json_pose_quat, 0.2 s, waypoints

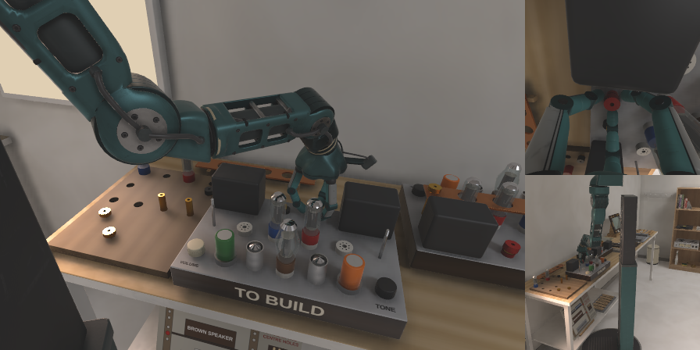R 251 -435 87, 0 0 -100, -65 76 0, 30, tips 0 -23 153, 20 12 153, -20 12 153. Base. Camera -251 -203 497, 83 -19 -52, -21 -98 2
{"arm": {"position": [0.251, -0.435, 0.087], "rotation": [0.000, 0.344, -0.939, 0.001], "gripper": 0.030, "thumb": [0.000, -0.023, 0.153], "index": [0.020, 0.012, 0.153], "middle": [-0.020, 0.012, 0.153]}, "base": [0.000, 0.000, 0.000]}

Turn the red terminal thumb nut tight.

{"arm": {"thumb": [0.000, -0.023, 0.152], "index": [0.020, 0.012, 0.152]}}
